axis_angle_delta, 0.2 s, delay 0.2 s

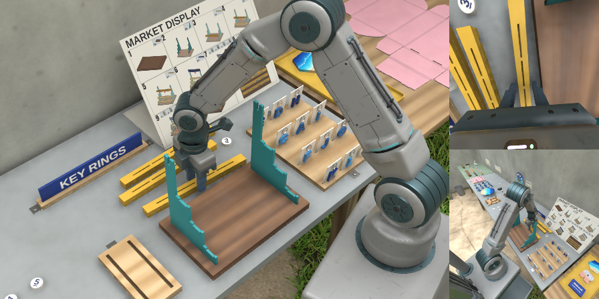R 533 55 823, -1 0 -100, -93 35 1, 34. Base. Camera -35 821 1895, 38 -59 -71, -84 -54 0

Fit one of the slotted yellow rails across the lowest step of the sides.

position: 0.0 0.0 -0.7; rotation: 0.06 -1.00 -0.03 0.1
base: 0.0 0.0 0.0
